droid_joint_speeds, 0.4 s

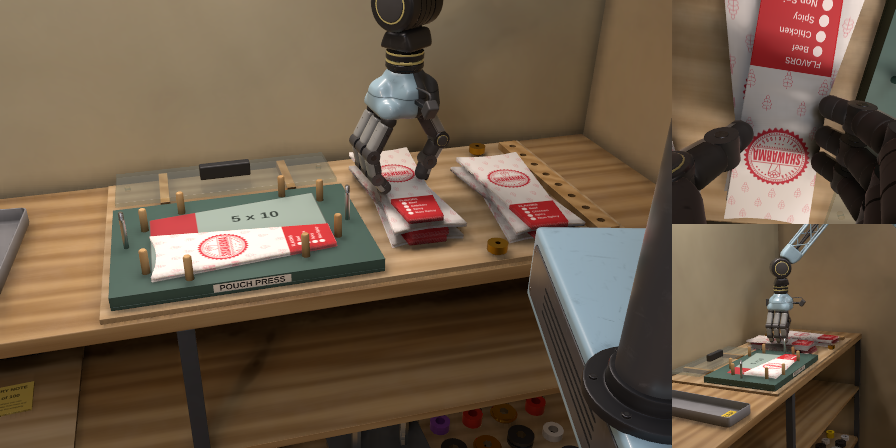R joints -12 45 25 99 -26 42 -61, 657 342 76, -1 0 -100, -36 93 1, 57, tips 0 -41 176, 30 39 178, 0 40 178, -30 40 178. Torso joints 569. Camera -432 396 582, 87 4 -49, 4 -100 -1

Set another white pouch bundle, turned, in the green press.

[-0.11, -0.16, -0.01, -0.06, 0.17, 0.17, 0.33, 0.72, 0.000, 0.000, 0.000, 0.000, 0.000, 0.000, 0.000, 0.000, 0.000, 0.000, 0.000, 0.000, -0.001]
